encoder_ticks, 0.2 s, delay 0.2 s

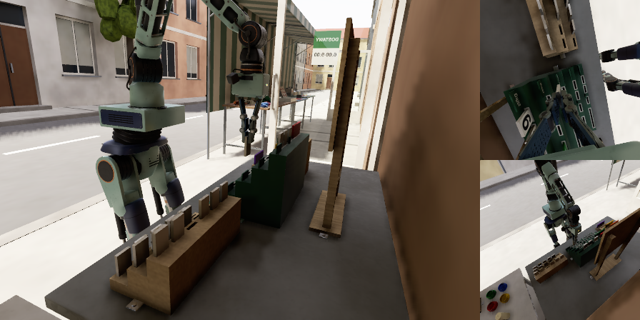R joints 36 32 27 103 -18 50 -87, 504 -127 258, 0 0 -100, -100 5 0, 6. Torso joints 433. Base. Camera 763 -888 422, -33 90 -29, 93 36 4
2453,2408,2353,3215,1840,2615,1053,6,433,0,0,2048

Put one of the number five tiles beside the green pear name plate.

2321,2424,2361,3169,1837,2644,1181,0,433,0,0,2048
